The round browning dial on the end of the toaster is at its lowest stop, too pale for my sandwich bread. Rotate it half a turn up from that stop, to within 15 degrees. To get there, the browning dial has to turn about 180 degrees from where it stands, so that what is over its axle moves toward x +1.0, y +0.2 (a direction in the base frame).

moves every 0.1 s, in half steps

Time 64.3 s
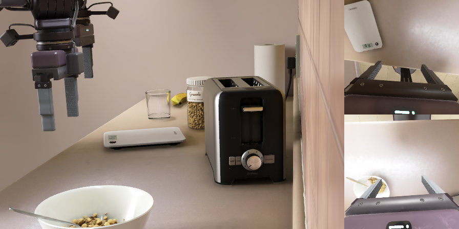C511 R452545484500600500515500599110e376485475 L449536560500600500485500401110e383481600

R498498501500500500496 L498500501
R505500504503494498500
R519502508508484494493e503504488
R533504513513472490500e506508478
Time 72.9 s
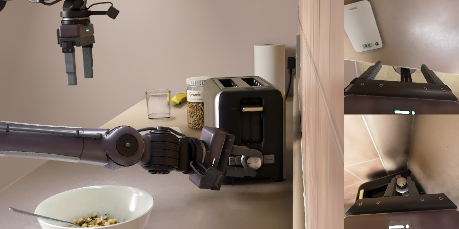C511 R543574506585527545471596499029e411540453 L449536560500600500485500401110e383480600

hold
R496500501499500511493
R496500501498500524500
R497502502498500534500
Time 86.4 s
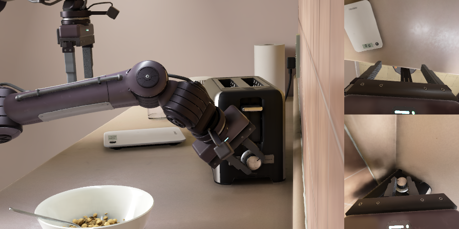C511 R542574505561566544427568498029e421539486 L449536560500600500485500401110e384481600

R496502501498500501500
hold
hold
R496502501499500498515
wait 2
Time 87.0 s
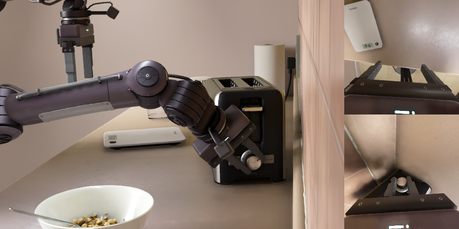C511 R542574505560566544427568498029e421540487 L449536560500600500485500401110e383481600

hold
hold
R494502502
R492498499500500500507
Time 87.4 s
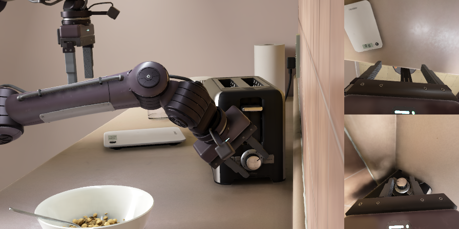C511 R542575506561566544427568498044e421540487 L449536560500600500485500401110e384481600

R491494485
R487490470499500498508e496488465
R481486456e491480449
R478480449502500499507
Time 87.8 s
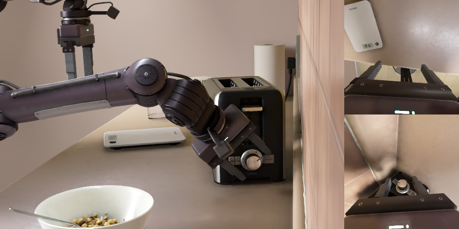C511 R541573500561566544427568497059e420537480 L449536560500600500485500401110e384481600

R479482453
R481486462
R487492480
hold
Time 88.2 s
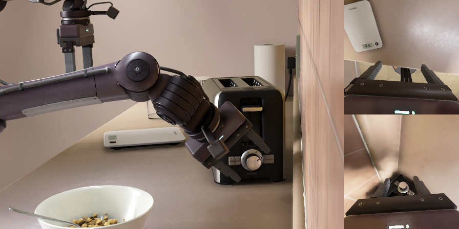C511 R538570491561566544427569498066e418534473 L449536560500600500485500401110e384481601

R494500502
hold
hold
hold
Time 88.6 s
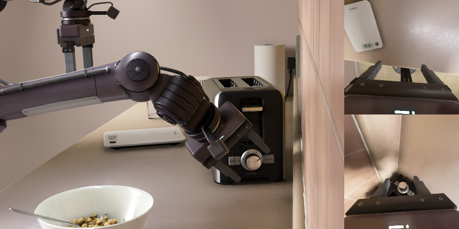C511 R539570491561566544427569498066e418534473 L449536560500600500485500401110e384481600

hold
hold
hold
hold
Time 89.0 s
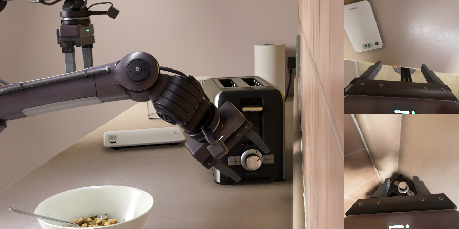C511 R539570491561566544427569498066e418534473 L449536560500600500485500401110e384481600

hold
hold
hold
hold
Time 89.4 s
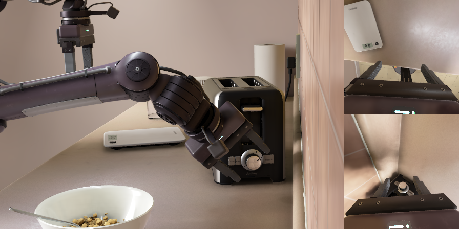C511 R539570491561566544427569498066e418534473 L449536560500600500485500401110e384481600

done
